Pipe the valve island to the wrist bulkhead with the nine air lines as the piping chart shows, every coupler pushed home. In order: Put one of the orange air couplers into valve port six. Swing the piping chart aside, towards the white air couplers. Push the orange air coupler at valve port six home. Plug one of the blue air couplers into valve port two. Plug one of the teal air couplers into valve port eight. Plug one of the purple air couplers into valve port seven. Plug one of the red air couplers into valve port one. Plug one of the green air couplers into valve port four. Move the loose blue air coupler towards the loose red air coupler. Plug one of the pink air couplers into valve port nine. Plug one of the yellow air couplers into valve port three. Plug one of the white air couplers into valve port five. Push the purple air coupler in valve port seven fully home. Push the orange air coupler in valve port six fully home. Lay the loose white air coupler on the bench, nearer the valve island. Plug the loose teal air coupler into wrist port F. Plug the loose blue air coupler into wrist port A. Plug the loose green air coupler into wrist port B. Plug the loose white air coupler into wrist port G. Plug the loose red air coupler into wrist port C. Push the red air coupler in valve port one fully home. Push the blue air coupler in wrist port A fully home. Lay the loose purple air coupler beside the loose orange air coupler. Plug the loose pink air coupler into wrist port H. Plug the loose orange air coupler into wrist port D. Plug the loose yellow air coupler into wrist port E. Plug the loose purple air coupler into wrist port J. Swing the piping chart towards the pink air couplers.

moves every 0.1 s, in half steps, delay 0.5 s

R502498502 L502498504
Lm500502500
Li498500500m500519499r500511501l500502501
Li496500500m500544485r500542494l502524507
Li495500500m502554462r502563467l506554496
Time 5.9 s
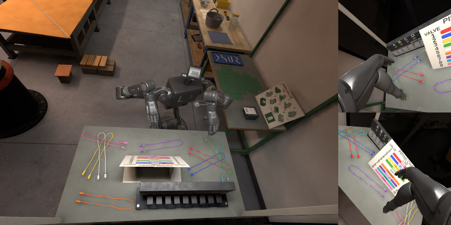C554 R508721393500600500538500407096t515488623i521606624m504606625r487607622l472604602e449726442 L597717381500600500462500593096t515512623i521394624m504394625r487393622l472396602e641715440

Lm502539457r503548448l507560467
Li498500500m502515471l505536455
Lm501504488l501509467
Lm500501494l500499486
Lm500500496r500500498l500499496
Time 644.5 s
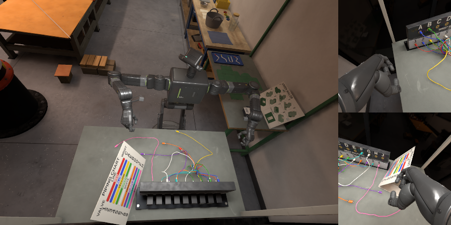C554 R479725374536593494487499401014t517526606i517568608m507543574r490540566l478539560e431712463 L672750377466594492478500597015t517474606i517433608m507456574r490459566l478460559e706711480

hold
hold
hold
hold
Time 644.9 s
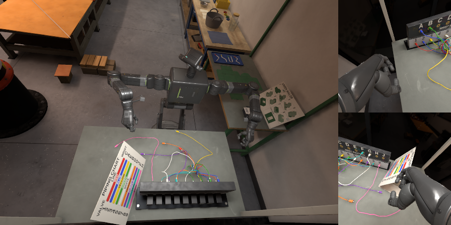C554 R482724373535594495488500401014t517526606i517568608m507543574r490540566l478539560e430711463 L675753376464593493478499597015t517474606i517433608m507456574r490459566l478460559e705711480

hold
L496500498500502500500
L471506495500508500500
L438516490500516500500
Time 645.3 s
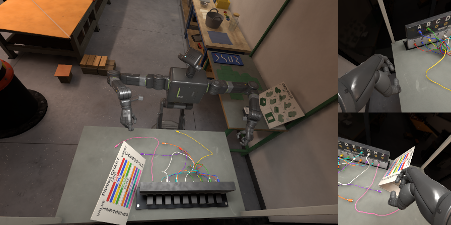C554 R479724374536593495487499401014t517526606i517568608m507543574r490540566l478539560e430712464 L673751377465593492478500597015t517474606i517433608m507456574r490459566l478460559e705711480

L409526486500524500500
L393532481500530500500
L384534480500532500500
L383534481500532500500
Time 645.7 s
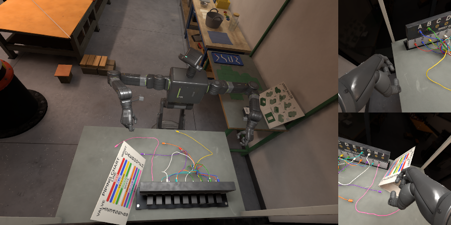C554 R480724374536593495488499401014t517526606i517568608m507543574r490540566l478539560e430712464 L673752377465593492478500598015t517474606i517433608m507456574r490459566l478460559e705711480

L382534484500532500500
L382532484500532500500
L385532484500532500500e481510405
L384532483498532501500e470510399
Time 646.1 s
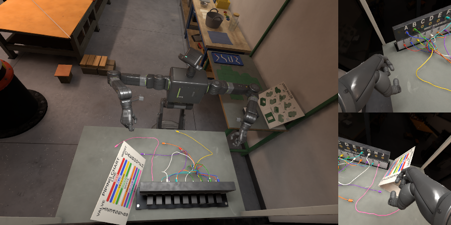C554 R480724374536593495488499401014t517526606i517568608m507543574r490540566l478539560e430712464 L658756375464593497492500600015t517474606i517433608m507456574r490459566l478460559e706711472

L384534483498532501500e464510398
L384534483500532500500e455514395
L384534483500532500500e445520396
L384532483500532500500e438522401
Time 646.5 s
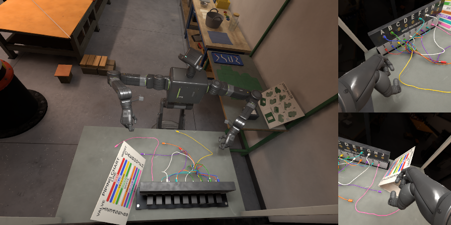C554 R480724374536593495488499401014t517526606i517568608m507543574r490540566l478539560e430712464 L635763372465594506514499599015t517474606i517433608m507456574r490459566l478460559e704713455

L383536486498532501500e433524407
L389538486498532501500e424526412
L398554487500532500500e423534423
L416568488500530500500e427540438
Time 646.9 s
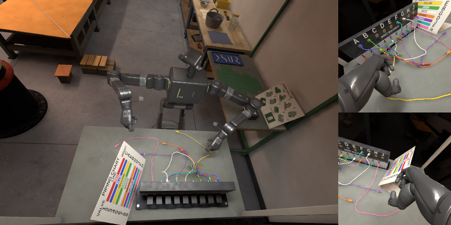C554 R480725374536593495488500401014t517526606i517568608m507543574r490540566l478539560e430712464 L612770369467593513536500593015t517474606i517433608m507456574r490459566l478460559e697715435

L451572493498524501500e453540466
L483564498498516501500e474534487
L503538500
L504514502
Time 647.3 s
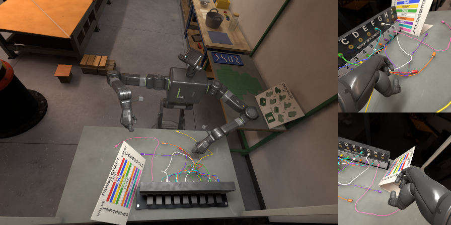C554 R480725374536593495488500401014t517526606i517568608m507543574r490540566l478539560e430712464 L589777366471593520556500583015t517474606i517433608m507456574r490459566l478460559e684720416

hold
hold
hold
hold
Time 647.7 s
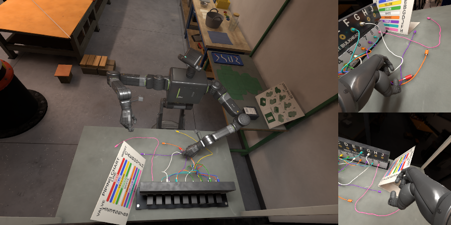C554 R479725373536593495488500401014t517526606i517568608m507543574r490540566l478539560e430712464 L577790365475593525569499572015t517474606i517433608m507456574r490459566l478460559e673727407

hold
L506496501
hold
hold
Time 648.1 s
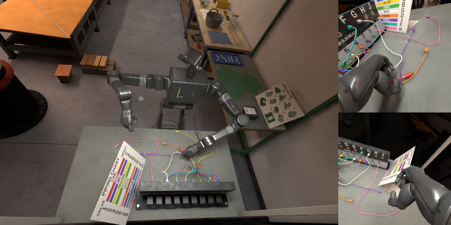C554 R480725374536593495488500401014t517526606i517568608m507543574r490540566l478539560e430711464 L577792365475593525570500572015t517474606i517433608m507456574r490459566l478460559e673728407

hold
L492508512
L480520523
L471532534501500502500
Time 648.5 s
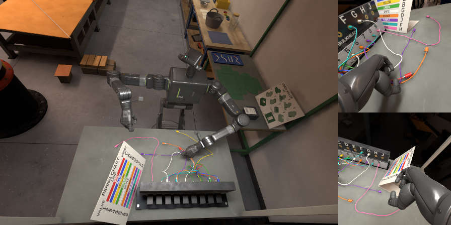C554 R480725374536593495488500401014t517526606i517568608m507543574r490540566l478539560e430711464 L577792365475593525570500572015t517474606i517433608m507456574r490459566l478460559e673728407

L471536531
L480538523
L490534513
L498524504
L501516502
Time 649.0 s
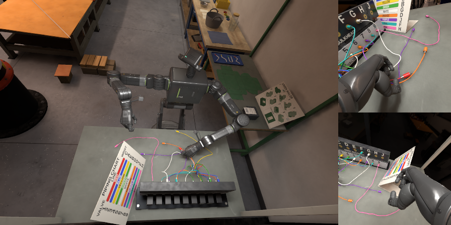C554 R480725374536593495488500401014t517526606i517568608m507543574r490540566l478539560e430711464 L576794367475594525570500572015t517474606i517433608m507456574r490459566l478460559e673729407

L503508500
hold
hold
hold
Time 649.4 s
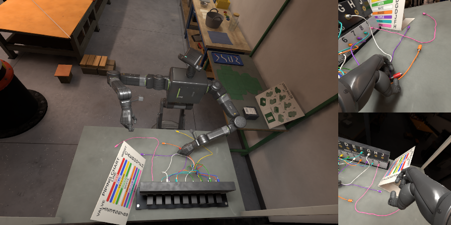C554 R480725374536593495488500401014t517526606i517568608m507543574r490540566l478539560e430711464 L571801372474593525570500572015t517474606i517433608m507456574r490459566l478460559e670734407

hold
L502500499
L500502500
L501504502
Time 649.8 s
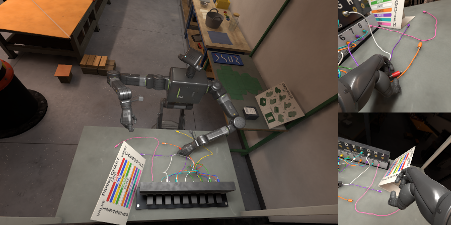C554 R480725374536593495488500401014t517526606i517568608m507543574r490540566l478539560e430711464 L571803372474593525570500572015t517474606i517433608m507456574r490459566l478460559e669735407

hold
L501498502
hold
hold
hold
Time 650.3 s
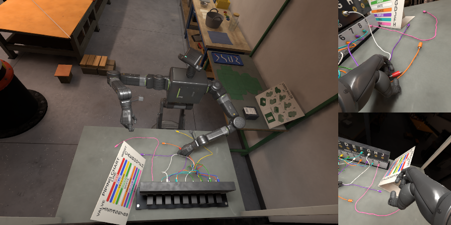C554 R480725374536593495488500401014t517526606i517568608m507543574r490540566l478539560e430711464 L571804372474593525570500572015t517474606i517433608m507456574r490459566l478460559e669735407

hold
hold
Lt500498500i500502500
L503500500t501495500i501505500
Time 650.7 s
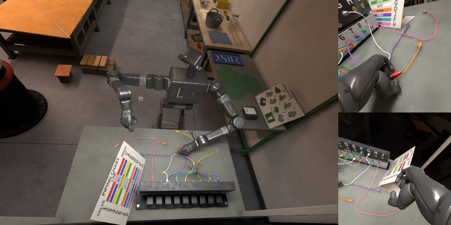C554 R480725374536593495488500401014t517526606i517568608m507543574r490540566l478539560e430711464 L571804372474593525570500572015t517474606i517433608m507456574r490459566l478460559e669735407

Li501505500
Li500505500
Lt500498500i500505500
Lt500498500i501505500
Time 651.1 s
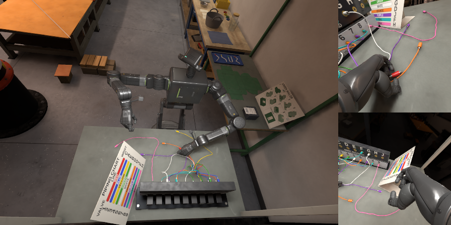C554 R480725374536593495488500401014t517526606i517568608m507543574r490540566l478539560e430711464 L571804372474593525570500572015t517474606i517433608m507456574r490459566l478460559e669736407

Lt500497500i501505500
Lt500496500i500500499
Lt500495498i501505497m500500499
Lt501489494i502512493m500500497r500500497l501500498
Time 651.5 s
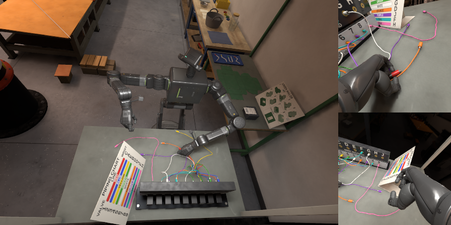C554 R480725374536593495488500401014t517526606i517568608m507543574r490540566l478539560e430711464 L571804372474593525570500572007t518469606i518439608m507456574r490459566l478460559e669736407

Lt501487492i503515492
L500496500t501491495i502510495m500500497r500500497l501499497
L501490502t500493497i501507497m500500497r500500497
L503480500m500500497l500500498
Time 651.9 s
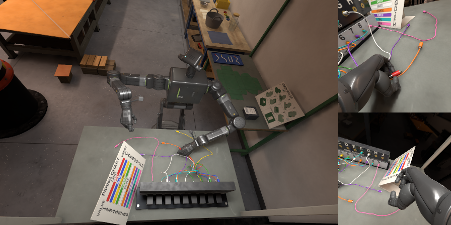C554 R480725374536593495488500401014t517526606i517568608m507543574r490540566l478539560e430711464 L571804372474593525570500572004t518467607i518441608m507456574r490459566l478460559e669735407

L503472500i501508497m500500497r500500497l500500498
L502462499m500500497l500500498
L502458499m500500497r500499497l500499498
L503468500
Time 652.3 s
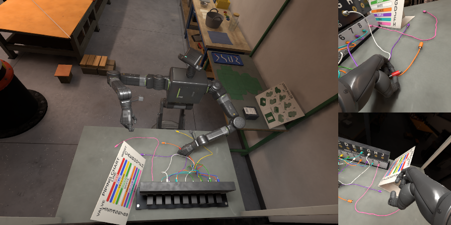C554 R480725374536593495488500401014t517526606i517568608m507543574r490540566l478539560e430711464 L571804372474593525570500572002t518467606i519443607m507456570r490459562l479460556e669736407

L501484502m500500497r500499498l500499498
hold
hold
Lm500499499r499499499l500500499
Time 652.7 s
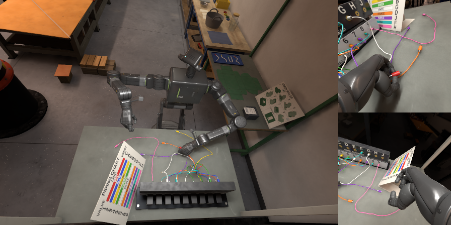C554 R480725374536593495488500401014t517526606i517568608m507543574r490540566l478539560e430711464 L571798371474593525570500572002t517466606i518443609m507456566r490459559l479460554e670733407

hold
hold
hold
hold
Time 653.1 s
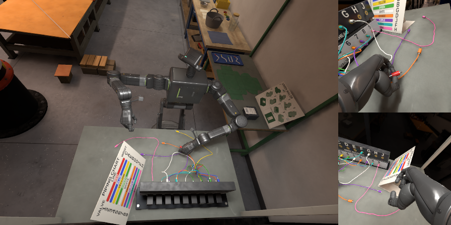C554 R480725374536593495488500401014t517526606i517568608m507543574r490540566l478539560e430711464 L571795372474593525570500572002t517466606i518443609m507456563r490458557l478458552e671732407

L503488500500490500500
L503476500502478499500
L504466502505468496500
L504462502506462495500
L504460499506460495500t501492496i502509495
L505460496506460498500t501490495i502511494
L508464491506460498500t502488494i503512493
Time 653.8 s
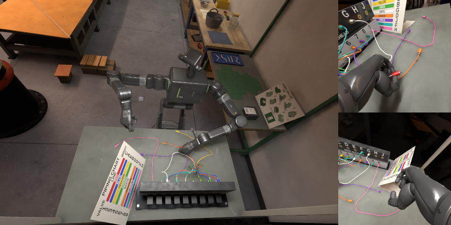C554 R480725374536593495488500401014t517526606i517568608m507543574r490540566l478539560e430711464 L571795372474593525568500573003t517466606i518443609m507455562r490458556l478458551e671732407

L510468487507460497500t501490495i502511494r500499499e492490491
L513470482507460497500t501493497i500508495e490486488
L515472480509458498500e488488489
L517476479507458499500e490492490
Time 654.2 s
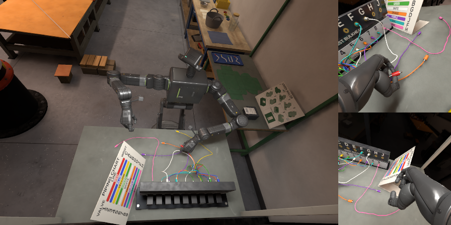C554 R480725374536593495488500401014t517526606i517568608m507543574r490540566l478539560e430711464 L571788372471593521549495587003t517466606i518443609m507455562r490458556l478458551e672731408

L517476476507460499500i502509495
L517478473507460499500
L519478472507460499500
L519480472507460499500
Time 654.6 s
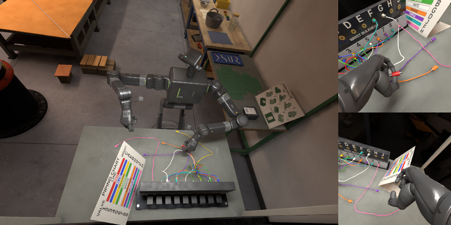C554 R480725374536593495488500401014t517526606i517568608m507543574r490540566l478539560e430711464 L573781369467593517523490597002t517466606i518443609m507455562r490457556l478458551e671730406

L520482471508460501500
L521480468507460502500
L519480469507460502500
L519480469507460502500e482488487
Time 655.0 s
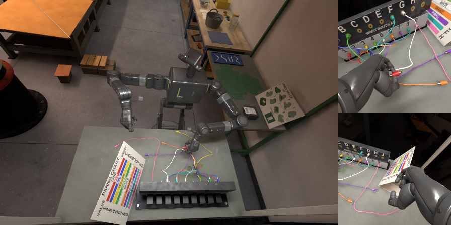C554 R480725374536593495488500401014t517526606i517568608m507543574r490540566l478539560e430711464 L576777364463592512496485599002t517466606i519443609m507455562r490457556l478458551e669728405

L520482471507460502500e484484487
L522482470505460503500
L522484470507460505500
L521480468507460505500
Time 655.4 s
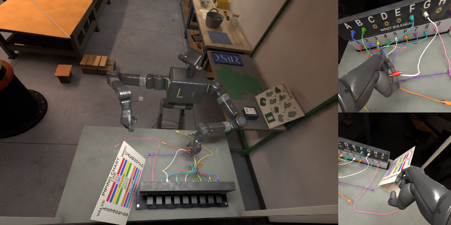C554 R480725374536593495488500401014t517526606i517568608m507543574r490540566l478539560e430711464 L579773358460591507469480593002t517466606i519443609m507455562r490457556l478458551e667728403

L519480469507460505500
L519482469505458503500
L519482469504458505500
L519482469504460505500
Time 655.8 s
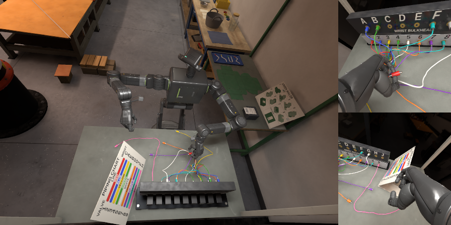C554 R480725374536593495488500401014t517526606i517568608m507543574r490540566l478539560e430711464 L582770352458591499446475580002t517466606i519443609m507455562r490457556l478458551e663726400

L520482471503460507500
L519482469503460507500
L521482468503460507500e478488489
L519482467502460506500e478486489
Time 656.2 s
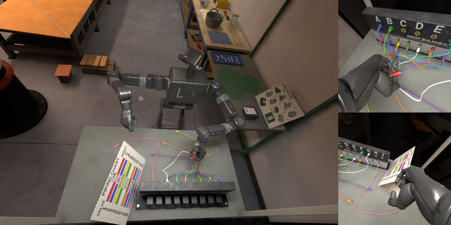C554 R480725374536593495488500401014t517526606i517568608m507543574r490540566l478539560e430711464 L586766345456589491427470561002t517466606i519443609m507455562r490457556l478458551e660725398

L518484465502460506500e476488489
L518488462501460507500
L520490458501460507500
L520496451501460507500
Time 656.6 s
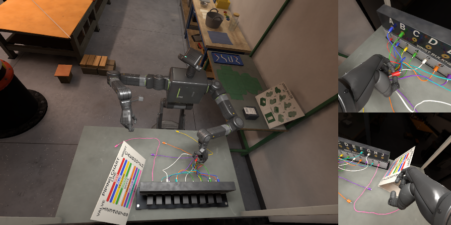C554 R480725373536593495488500401014t517526606i517568608m507543574r490540566l478539560e430711464 L589763338456588481415465538002t517466606i519443609m507455562r490457556l478458551e656724396

L519504444501464507500
L514518440499476506500t502491496i502511494
L511528443498488501500t502489495i502512493
L505530452t502487494i502514492
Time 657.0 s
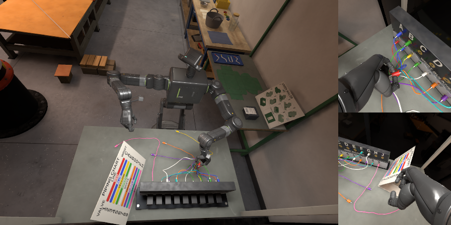C554 R480725373536593495488500401014t517526606i517568608m507543574r490540566l478539560e430711464 L593760331458586471409460513002t517466606i519443609m507455562r490457556l478458551e651722394

L504524466t503486493i501515491
L502512483t502484492i502516490
L503504495t502486493i503515491
L503498500498500501500t502484492i503516490
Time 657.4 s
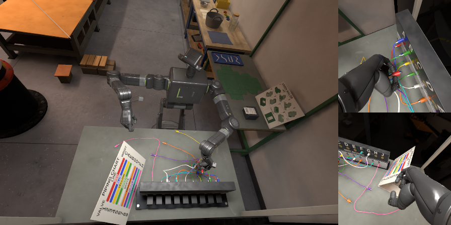C554 R480725373536593495488500401014t517526606i517568608m507543574r490540566l478539560e430711464 L596761319462585462411456491002t517466606i520443609m507455562r490457556l478458551e644722392

Lt502488494i502513492
Lt502492497i501509495
hold
hold
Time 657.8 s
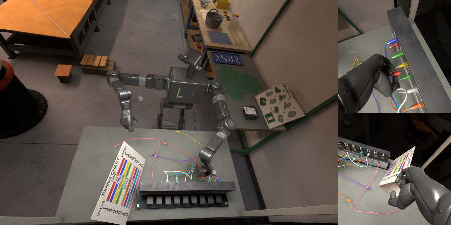C554 R480725373536593495488500401014t517526606i517568608m507543574r490540566l478539560e430711464 L597766312463585462411456490002t517466606i518444609m507455562r490457556l478458551e638723391

hold
hold
hold
hold
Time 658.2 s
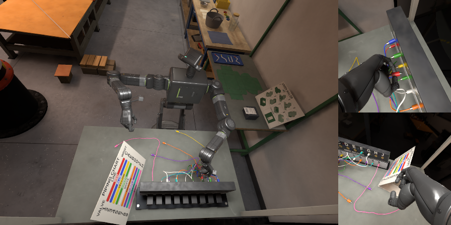C554 R480725373536593495488500401014t517526606i517568608m507543574r490540566l478539560e430711464 L597766312463584461411456490002t516466606i521443609m507455562r490457556l478458551e638723391

L502498496501500502500
L501498492503498500500
L501498489504498502500
L501498489503498500500
L503498488
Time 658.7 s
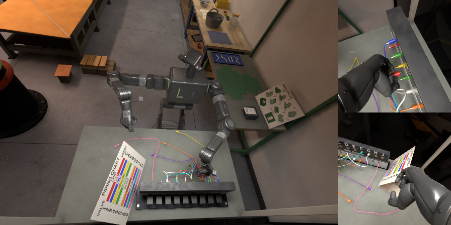C554 R480725373536593495488500401014t517526606i517568608m507543574r490540566l478539560e430711464 L597766312463584461411456490002t517466607i518443609m507455562r490457556l478458551e638723391

L503496488
L503496488500500500500
L503496488t501491495i502510494
L502496486500492500500t502491496i502509495
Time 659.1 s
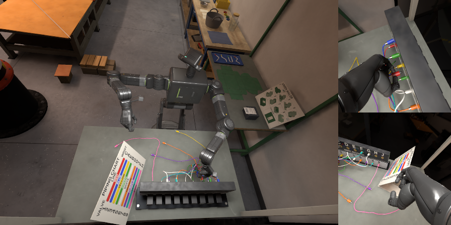C554 R480725373536593495488500401014t517526606i517568608m507543574r490540566l478539560e430711464 L597767310463585463411456488002t517466607i518443609m507455562r490457556l478458551e636722390

L499494483500486500500t502490496i502511494
L498494481500486500500t503489495i503513493
L499494483500490500500t503487494i503514491
L502494486t504486493i503516490
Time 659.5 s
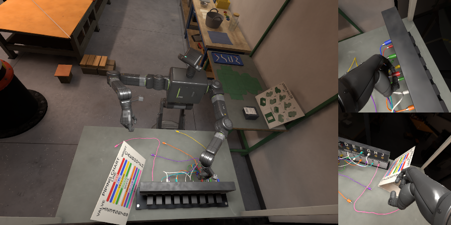C554 R480725374536593495488500401014t517526606i517568608m507543574r490540566l478539560e430711464 L597767307463585463411456488002t516466606i518443609m507455562r490457556l478458551e632721390

Lt505484492i504517489
L504496489t506484491i504518488
L504498489
L502500490
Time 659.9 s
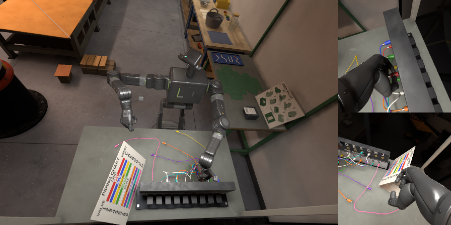C554 R480724374536593495488499401014t517526606i517568608m507543574r490540566l478539560e430711464 L597766305466585461412456481002t515465606i518443609m507455562r490457556l478458551e626719389

hold
L501500489498500501500
L501498489
hold
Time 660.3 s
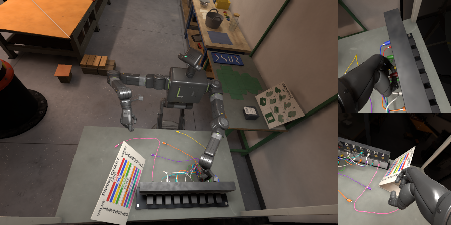C554 R480724374536593495488499401014t517526606i517568608m507543574r490540566l478539560e430711464 L597766305466586461412456480001t514465606i518443609m507455562r490457556l478458551e624718389

hold
hold
L504496489
L504494486
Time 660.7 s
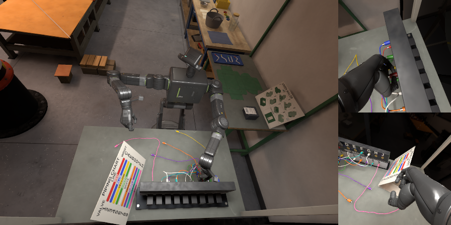C554 R480724374536593495488499401014t517526606i517568608m507543574r490540566l478539560e430711464 L597766304466585460413456480001t514465606i518443609m507455562r490457556l478458551e623718389

hold
L505496483e482482499
Le487480500
hold
hold
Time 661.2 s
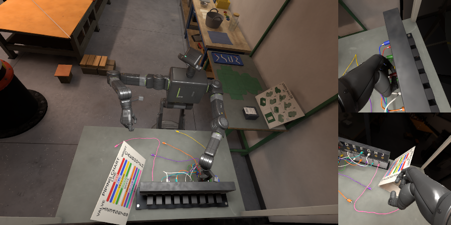C554 R480724374536593495488499401014t517526606i517568608m507543574r490540566l478539560e430711464 L597766304466585460413456480001t514465606i518443609m507455562r490457556l478458551e623718389

hold
hold
L505496496
L503498503
